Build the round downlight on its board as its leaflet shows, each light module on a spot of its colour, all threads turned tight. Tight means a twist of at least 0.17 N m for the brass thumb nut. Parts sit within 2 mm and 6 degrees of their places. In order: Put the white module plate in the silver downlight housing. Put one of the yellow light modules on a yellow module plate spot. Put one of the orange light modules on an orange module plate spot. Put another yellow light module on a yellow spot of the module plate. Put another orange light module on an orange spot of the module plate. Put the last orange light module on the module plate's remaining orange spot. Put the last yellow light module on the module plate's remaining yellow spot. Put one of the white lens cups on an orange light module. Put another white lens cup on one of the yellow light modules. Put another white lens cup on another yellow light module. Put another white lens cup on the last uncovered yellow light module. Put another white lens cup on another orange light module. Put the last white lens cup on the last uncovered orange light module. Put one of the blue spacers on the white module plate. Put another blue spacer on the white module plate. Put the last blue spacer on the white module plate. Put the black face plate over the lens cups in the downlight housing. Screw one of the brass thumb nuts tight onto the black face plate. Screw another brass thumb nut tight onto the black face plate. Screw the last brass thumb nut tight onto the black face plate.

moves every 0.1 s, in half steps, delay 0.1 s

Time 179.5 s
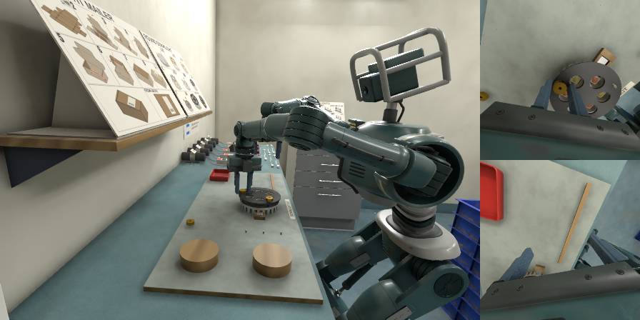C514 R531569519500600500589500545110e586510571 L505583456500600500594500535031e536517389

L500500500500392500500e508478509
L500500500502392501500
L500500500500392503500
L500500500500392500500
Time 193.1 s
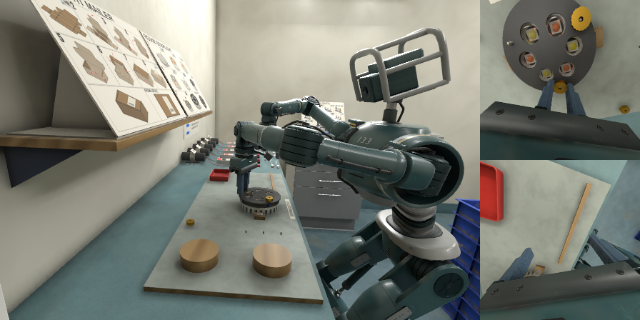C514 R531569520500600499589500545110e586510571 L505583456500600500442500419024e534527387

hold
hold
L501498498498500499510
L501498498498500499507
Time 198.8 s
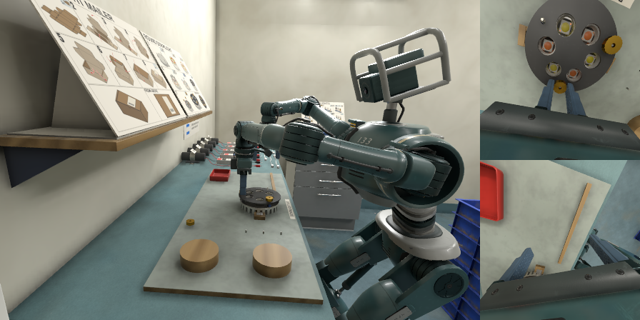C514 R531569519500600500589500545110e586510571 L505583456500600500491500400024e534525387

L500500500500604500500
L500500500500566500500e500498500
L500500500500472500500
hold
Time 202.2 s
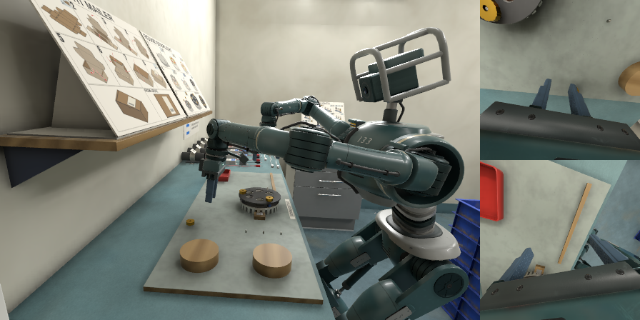C514 R531569519500600499589500545110e586510571 L478580431488599496490495401034e535527377

L462512464503464508500
L464516466503466508500
L468518470505468507500
L476520479503474505500
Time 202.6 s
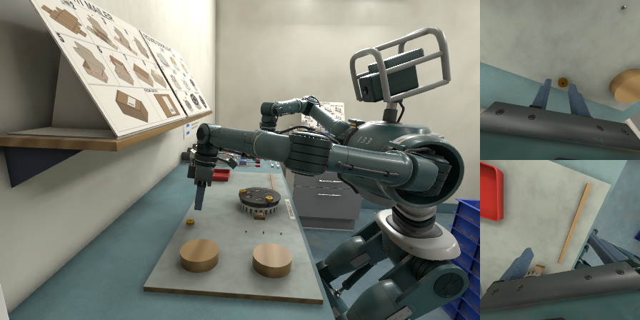C514 R531569519500600500589500545110e586510571 L470583423484599495517497402034e535529376

L486518485502480504500
L494512495
L498508499
L500504500500500500500
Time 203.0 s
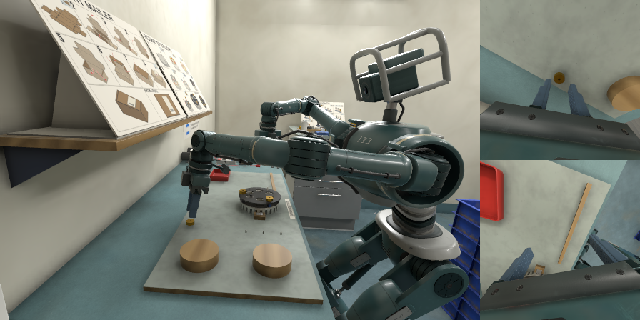C514 R531569519500600500589500545110e586510571 L466586420482598494532500405034e535531376

hold
L500500500
hold
L500502500
L497518503
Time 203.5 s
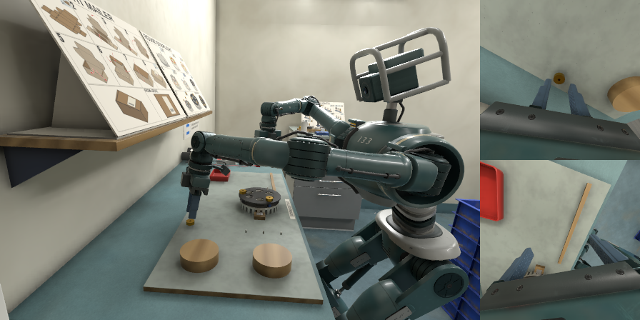C514 R531569519500600500589500545110e586510571 L466587420482598494532500405034e535531376

L496532505
L496534502
L498528499
L500520500
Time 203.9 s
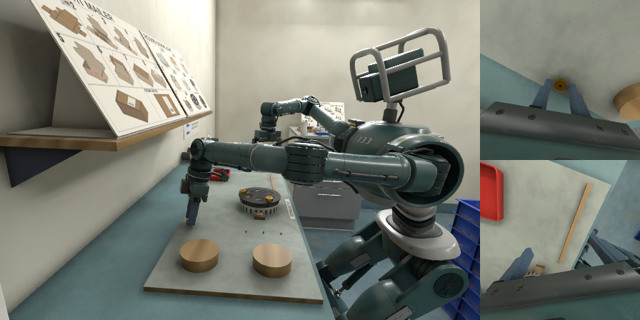C514 R531569519500600500589500545110e586510571 L465593420482598494532500405034e534534377

L500512500
hold
L502506501
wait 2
L500502500
L500498500498500499483
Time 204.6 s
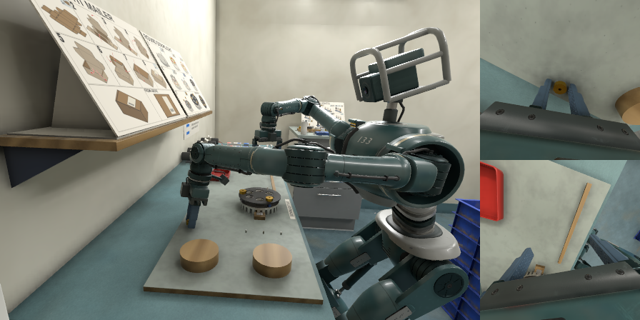C514 R531569519500600500589500545110e586510571 L465595420481598494532500405034e534535377

hold
L502498501500500500500
hold
hold
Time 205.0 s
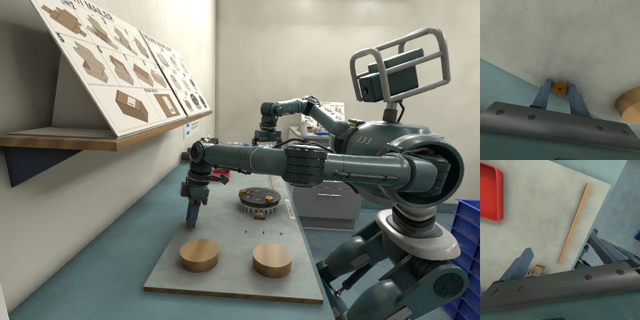C514 R531569519500600499589500545110e586510571 L465595420482598494532500405029e534535377

hold
L500498500
L503486503500494500500
L510472506500488500500
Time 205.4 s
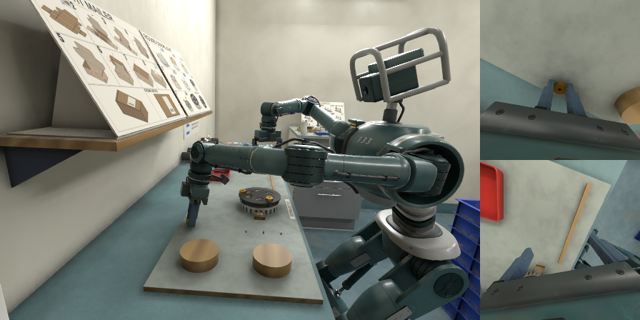C514 R531569519500600500589500545110e586510571 L465594420482598494533500405024e534535377

L525462520501482498500
L542458531501476498500
L557462544501470498500
L567466551501466498500e505470507
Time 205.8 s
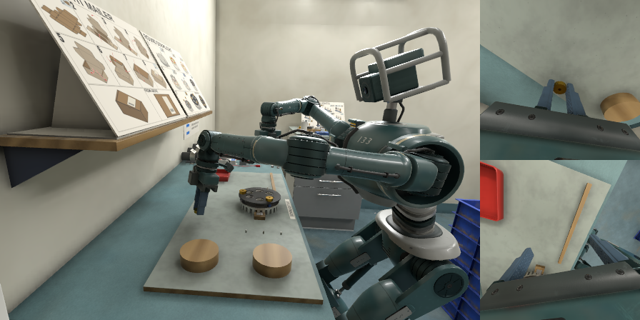C514 R531569519500600500589500545110e586510571 L472586425484598492547500412024e535530377

L572472555501464498500e504468514
L573476556501464498500
L575480557501464498500
L575482557501462498500
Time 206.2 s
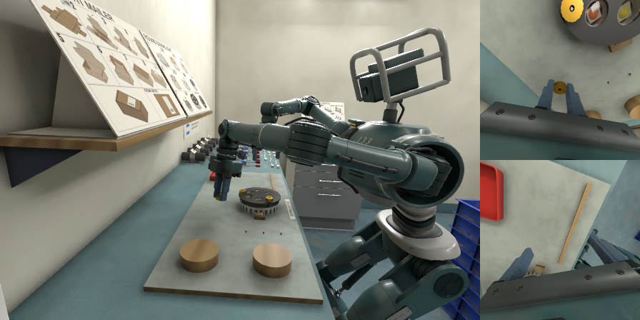C514 R531569519500600500589500545110e586510571 L488580437487599489569501427024e535524380

L575486557501464498500
L573488559500464500500
L575490557498464499500
L575490557498464499500
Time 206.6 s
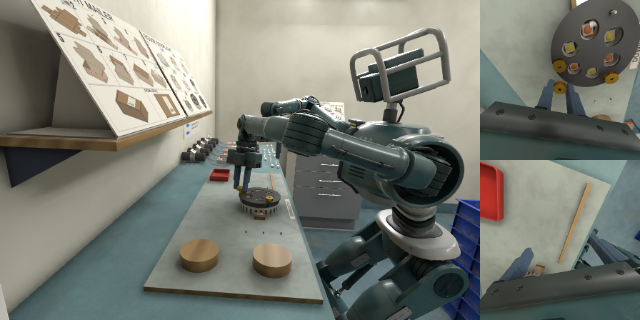C514 R531569519500600500589500545110e586510571 L505577450491599486586500449024e535520386

L575492557499464502500
L570496556499466502500
L563498550500470500500e507484546
L552502540500474500500
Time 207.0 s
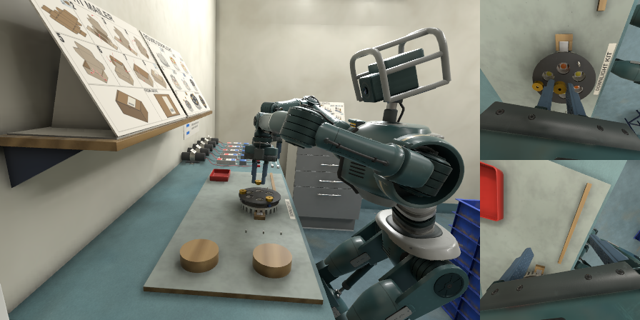C514 R531569519500600500589500545110e586510571 L520576462495598482596500472024e536518397

L539506529499480502500
L527510521499486502500
L512508511
L503506503501498498500
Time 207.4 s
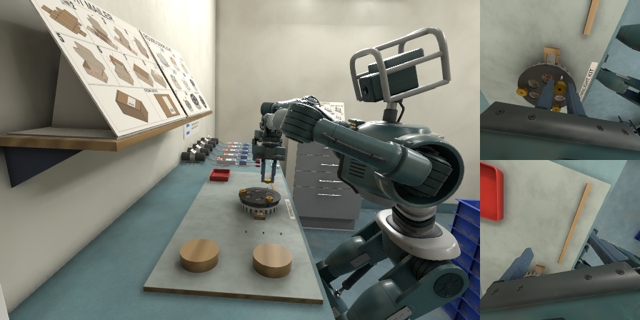C514 R531569519500600500589500545110e586510571 L528577468497598481599501485024e537516404

L500504500
hold
hold
L500508500
L500516500
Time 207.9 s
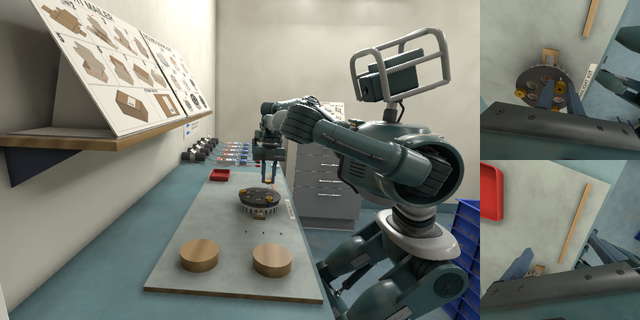C514 R531569519500600500589500545110e586510571 L528578468497598481599500486024e537516404

L500518500
L500514500
L500514500
L500514500
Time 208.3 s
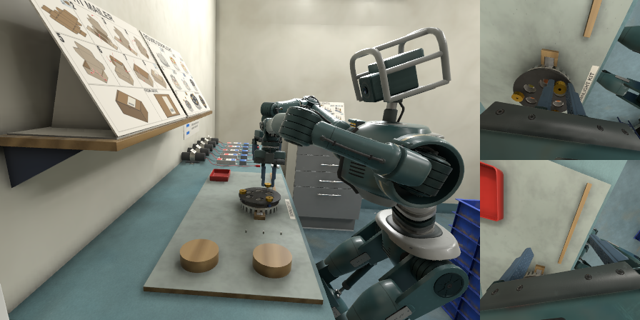C514 R531569519500600500589500545110e586510571 L528581468497598481599500486024e537518404

L500510500
L500504500499500502504
hold
L500504500500500500500
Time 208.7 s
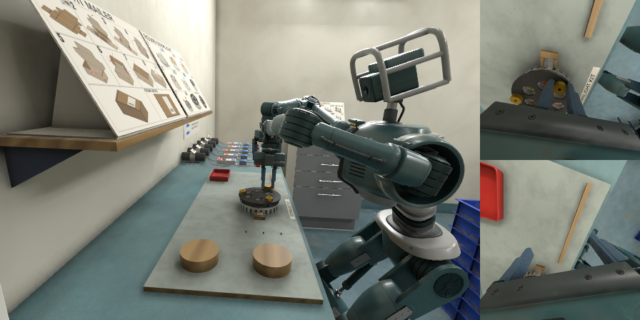C514 R531569519500600500589500545110e586510571 L528583468497598481599500486024e537519404

hold
hold
L500500500
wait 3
L500500500500500500510
L500500500500500500507
hold
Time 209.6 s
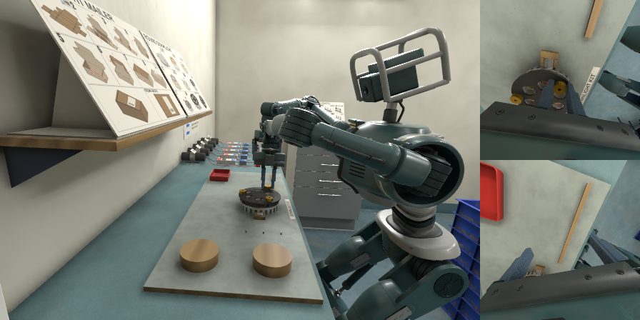C514 R531569519500600500589500545110e586510571 L528583468497598481599500486027e537519404

hold
L500502500504500498500
L500504500514500499500
L498504499521500497500
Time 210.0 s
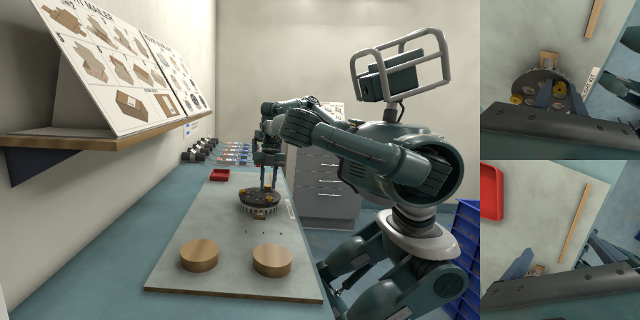C514 R531569519500600499589500545110e586510571 L528583468498598482599500486031e536519404

L498502499525500495500
L500500500521484497500
L500500500513446501500
L500500500504414501500
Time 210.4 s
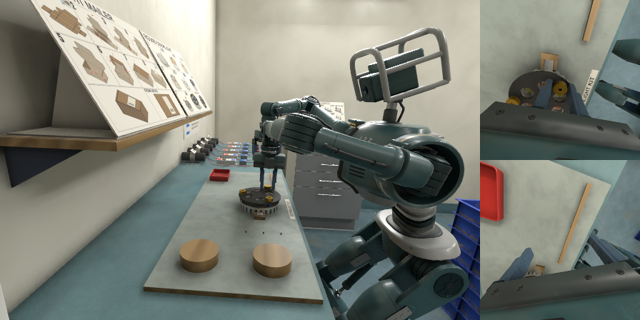C514 R531569519500600500589500545110e586510571 L528583468500600498600500491031e535521394

L500500500500402500500
L500500500500400500500
L500500500500400500500e507476504
L500500500500398500500
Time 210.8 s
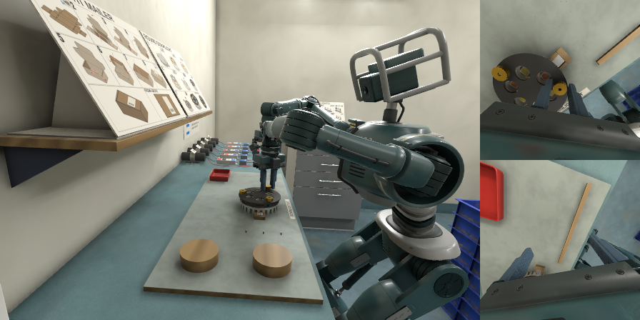C514 R531569519500600499589500545110e586510571 L528583468500600500583500556031e536519394

L500498500502400501500
L500500500502400501500
L500500500500400500500
L500500500500398500500
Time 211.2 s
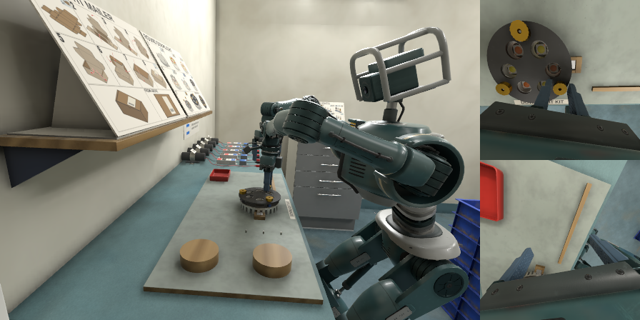C514 R531569519500600500589500545110e586510571 L528583468500600501521500598031e537514394

L500498500500400500500e513472509
L501500498500400500500
L500500500500400500500
L500500500500400500500
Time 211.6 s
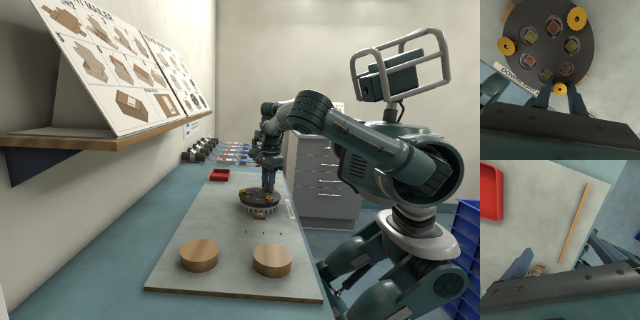C514 R531569519500600500589500545110e586510571 L528583468500600500448500585031e540508396

L500500500502400501500
L500500500502432501484
L500500500500512500500
L500500500498580499500
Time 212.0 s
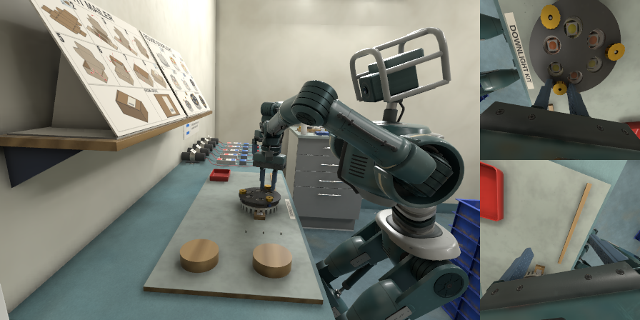C514 R531569519500600499589500545110e586510571 L528583468500600500407499535030e542504398

L500500500498604499500
L500500500500608500500
L500500500500608500500
L500500500498608499500
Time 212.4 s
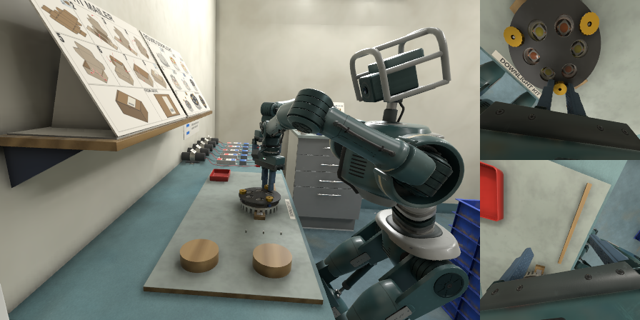C514 R531569519500600499589500545110e586510571 L528583468500600500451500587024e539509396

L500500500498608499500
L500500500498608499500
L500500500500608500500
L500500500500608500500
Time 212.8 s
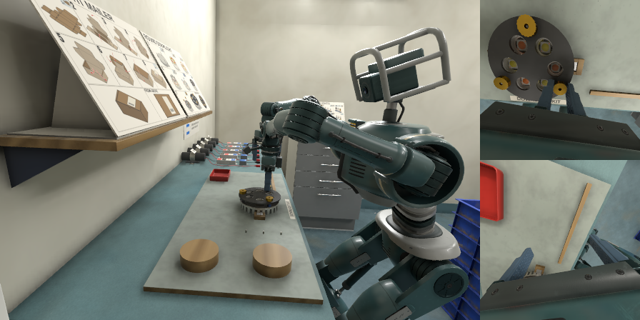C514 R531569519500600500589500545110e586510571 L528583468500600500529500596024e537515394

L500500500498608499500e495514496
L500500500498608499500
L500500500500608500500
L500500500500608500500
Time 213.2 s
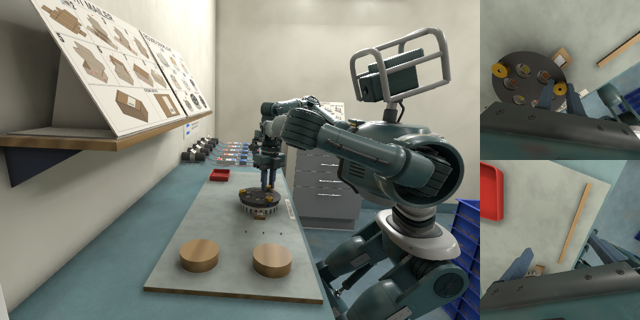C514 R531569519500600499589500545110e586510571 L528583468500600500590500544024e536519394

L500500500500608500500
L498500499498608499500
L498500499498608499500
L498500499500608500500
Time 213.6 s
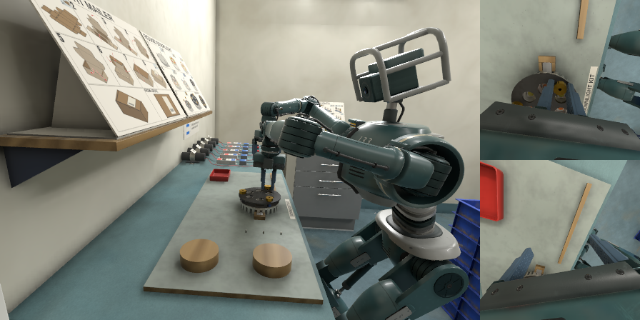C514 R531569519500600499589500545110e586510571 L528583468500600500594500465024e534523393

L498500499500608500500
L498500499498608499500e499506502
L498500499498608499500
L498500499500608500500
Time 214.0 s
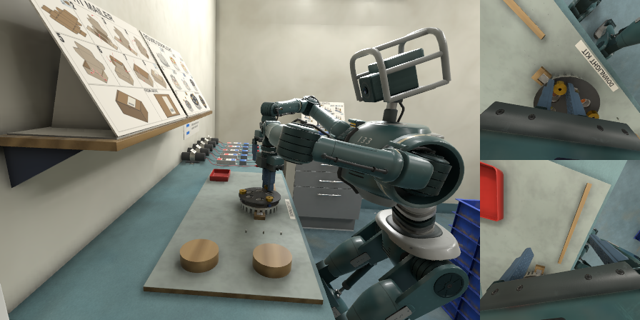C514 R531569519500600499589500545110e586510571 L528583468500600500539500408024e534526393

L498500499500608500500
L500500500497608500500
L500500500499608502500
L500500500500610500500
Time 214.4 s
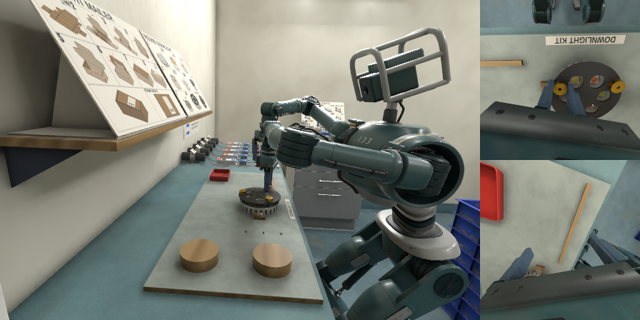C514 R531569519500600500589500545110e586510571 L528583468500600500461500408024e533529393

L500500500498610499500
L500500500498592499500
L500500500500548500500
L500500500500514500500
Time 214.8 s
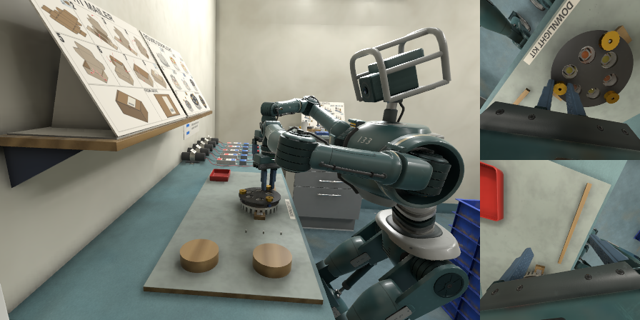C514 R531569519500600500589500545110e586510571 L528583468500600500406500466024e533532393

hold
hold
L500500500500456500510
L500500500500410500507
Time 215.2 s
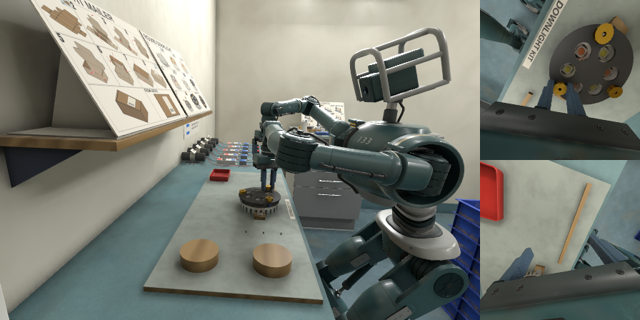C514 R531569519500600500589500545110e586510571 L528583468500600500407500464024e533532393

L500500500500394500500e503482500
L500500500502394501500
L500500500502394501500
L500500500500392500500
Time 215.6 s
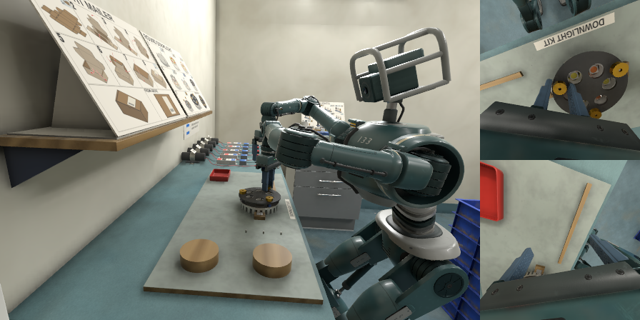C514 R531569519500600499589500545110e586510571 L528583468500600500451500413031e533529393

L500500500500392500500
L500500500500392500500
L500500500502392501500
L500500500502394501500e503484503
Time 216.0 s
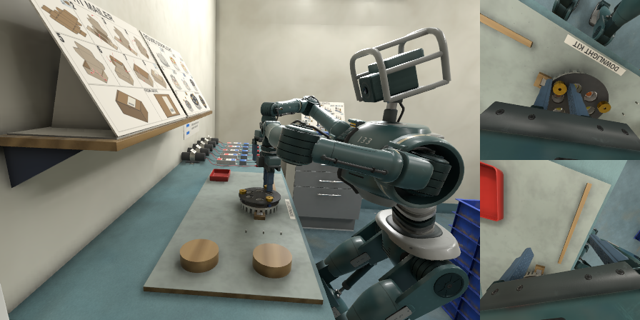C514 R531569519500600500589500545110e586510571 L528583468500600500529500404031e534527393

L500500500500394500500
L500498500500392500500
L500500500502392501500
L500500500502394501500e506478502
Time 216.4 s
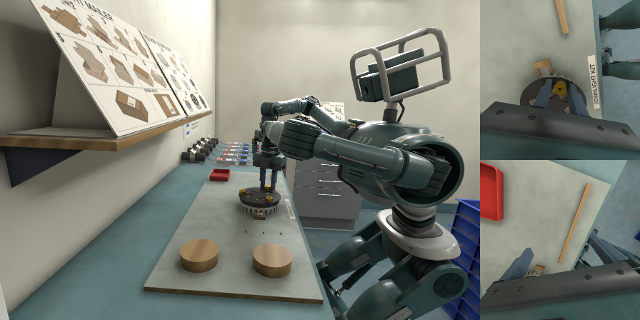C514 R531569519500600500589500545110e586510571 L528583468500600500589500455031e534524393

L500500500500394500500
L500498500500392500500
L500500500502392501500
L500500500502392501500
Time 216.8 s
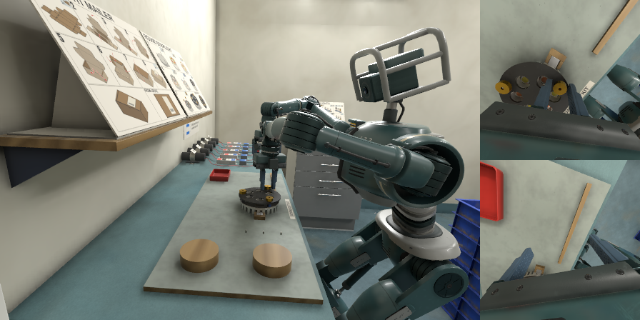C514 R531569519500600499589500545110e586510571 L528583468500600500594500533031e535520394

L500500500500394500500
L500500500500392500500
L499500502502392501500e510472506
L500500500502392501500
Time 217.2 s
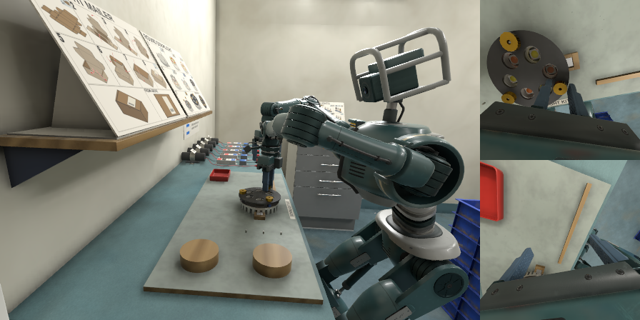C514 R531569519500600500589500545110e586510571 L528583468500600500541500591031e537516394

L500498500500394500500
L500500500500394500500
L500500500500394500500
L500498500502392501500
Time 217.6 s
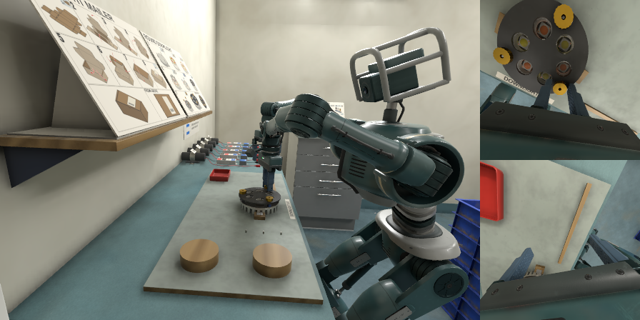C514 R531569519500600500589500545110e586510571 L528583468500600500462500593031e539510396

L500500500502392501500
L500500500500408500484
L500500500500484500500
L500500500500564500500
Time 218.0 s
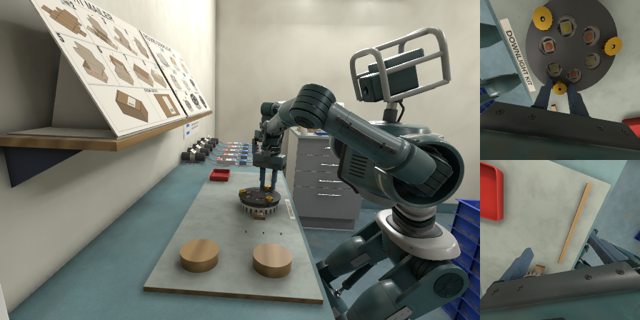C514 R531569519500600500589500545110e586510571 L528583468500600500409500541030e541505398

L498500499498600499500
L500500500498608499500
L500500500500608500500
L500500500500608500500e491520492
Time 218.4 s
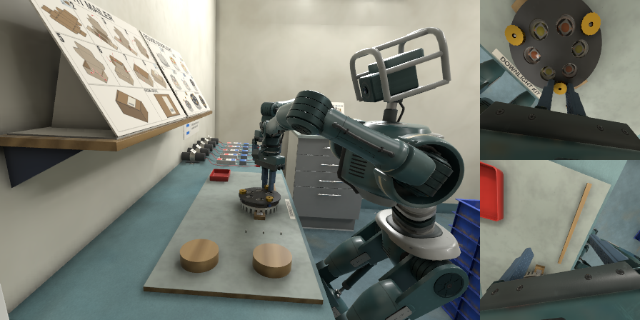C514 R531569519500600499589500545110e586510571 L528583468500600500449500586024e539510396

L500500500498608499500
L500500500498608499500
L500500500500608500500
L500500500500608500500
